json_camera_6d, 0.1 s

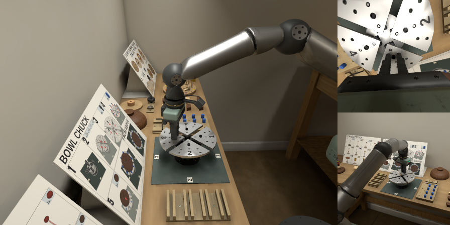R 22 80 765, 2 87 50, -31 48 -82, 14. Base. Camera 556, -2 -87 -50
{"arm": {"position": [0.022, 0.080, 0.765], "rotation": [0.950, 0.141, -0.279, -0.312, 0.481, -0.819], "gripper": 0.014}, "base": [0.000, 0.000, 0.000]}

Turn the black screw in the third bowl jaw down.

{"arm": {"position": [0.022, 0.080, 0.765], "rotation": [0.996, 0.025, -0.080, -0.082, 0.499, -0.862], "gripper": 0.000}, "base": [0.000, 0.000, 0.000]}
